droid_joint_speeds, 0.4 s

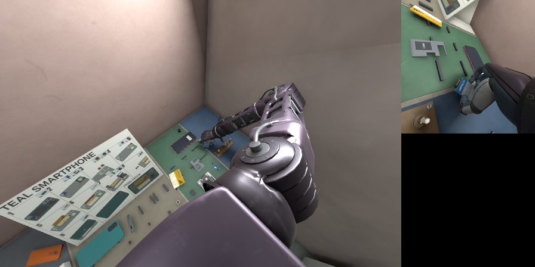R joints 43 73 -102 89 -4 6 65, 350 -336 20, 0 0 -100, 78 63 0, 18, tips 13 18 91, 14 60 91, 6 37 57, -8 35 50, -18 34 46. Torso joints 801. Base. Camera 101 -53 707, 40 -38 -84, -69 -72 0

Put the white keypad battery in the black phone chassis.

[0.89, 0.18, -0.83, 0.33, -0.22, -0.07, 0.35, 0.82, 0.000, 0.000, 0.000, 0.000, 0.000, 0.000, 0.000, 0.000, 0.000, 0.000, 0.000, 0.000, 0.000, 0.000, 0.000, 0.000, 0.000, 0.000, 0.000]
